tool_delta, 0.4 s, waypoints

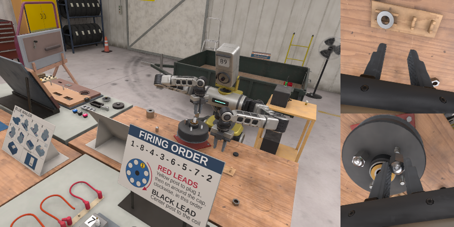R 218 661 1274, -1 100 -1, 90 1 43, 22. L 308 714 965, 0 100 0, 82 1 -57, 36. Base. Camera 865, 3 47 88, 100 -6 0

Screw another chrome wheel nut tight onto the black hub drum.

R501499504500500481479 B500500500
